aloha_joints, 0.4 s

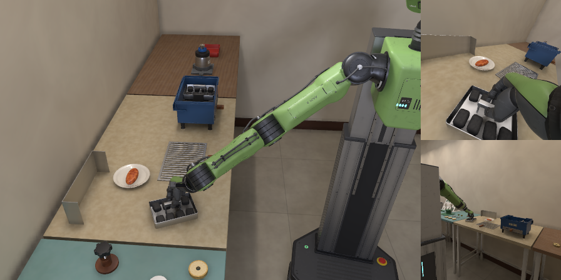R joints 29 48 44 -88 124, 387 -706 51, 17 -26 -95, -84 -55 0, 7, tips 15 36 124, 24 58 126, 6 58 125, -10 41 58. Torso joints 761. Base. Camera 1227 -348 945, -79 -21 -57, -25 97 -1
[0.505, 0.833, 0.771, -1.532, 2.156, 0.07, 0.015, 0.036, 0.124, 0.024, 0.058, 0.126, 0.006, 0.058, 0.125, -0.010, 0.041, 0.058, 0.761, 0.000, 0.000, 0.000]

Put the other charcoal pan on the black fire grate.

[0.506, 0.856, 0.846, -1.618, 2.137, 0.00, 0.017, 0.056, 0.116, 0.022, 0.047, 0.122, 0.005, 0.048, 0.120, -0.010, 0.041, 0.057, 0.761, 0.000, 0.000, 0.000]
